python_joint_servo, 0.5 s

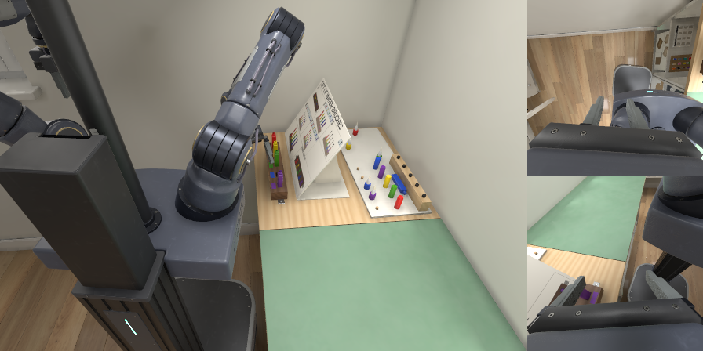R joints 12 52 17 111 -42 83 -161, 270 -243 162, -68 -35 -65, -45 89 -1, 110. L joints -17 -21 1 121 -18 87 20, 236 236 422, 0 -1 -100, 0 -100 1, 40. Torso joints 588. Base. Camera -495 -352 806, 74 8 -67, 9 -100 -2
right.servo_j([0.208, 0.906, 0.291, 1.939, -0.733, 1.446, -2.811])
right.gripper.move(0.110)
left.servo_j([-0.291, -0.373, 0.022, 2.112, -0.319, 1.518, 0.347])
left.gripper.move(0.040)
torso.move(0.588)
base.move(0.000, 0.000, 0.000)

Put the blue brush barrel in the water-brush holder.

right.servo_j([0.561, 0.465, 0.275, 1.934, -0.469, 1.294, -2.834])
left.servo_j([-0.291, -0.372, 0.022, 2.111, -0.320, 1.518, 0.348])
